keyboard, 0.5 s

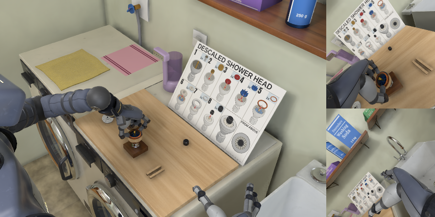R 134 615 454, -8 10 99, 100 7 7, 96, tips 15 -12 123, 21 106 124, 4 106 125, -13 107 122, -28 104 102. L -98 835 852, 0 100 0, -83 0 -56, 24, tips 17 -20 107, 17 -73 108, 6 -45 64, -10 -42 58, -22 -41 52. Camera 930, 0 64 76, 100 0 0

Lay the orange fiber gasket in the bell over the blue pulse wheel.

L> a3 r8 w3 z8 thumb 0 8 2 index -1 -10 1 middle 0 1 3 ring 0 1 2 little -1 1 2
